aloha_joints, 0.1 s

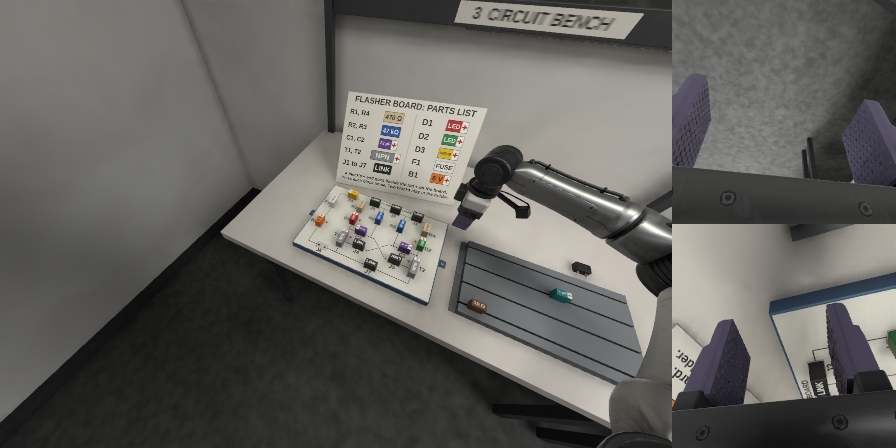R joints 65 81 -66 99 86 -90 -16, 446 -530 67, 0 0 -100, -56 83 0, 55. L joints 116 62 -100 85 101 -104 64, 526 452 264, 0 0 -100, 64 -77 0, 94. Torso joints 230. Base. Head -25 52. Camera 228 -32 552, 56 -26 -79, -42 -91 0
[2.029, 1.081, -1.750, 1.490, 1.764, -1.810, 1.108, 1.00, 1.136, 1.406, -1.150, 1.728, 1.501, -1.575, -0.281, 0.59, 0.230, 0.000, 0.000, 0.000, -0.435, 0.906]

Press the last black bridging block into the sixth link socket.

[2.029, 1.081, -1.750, 1.490, 1.764, -1.810, 1.108, 1.00, 1.089, 1.545, -1.154, 1.736, 1.540, -1.514, -0.767, 0.59, 0.230, 0.000, 0.000, 0.000, -0.435, 0.906]
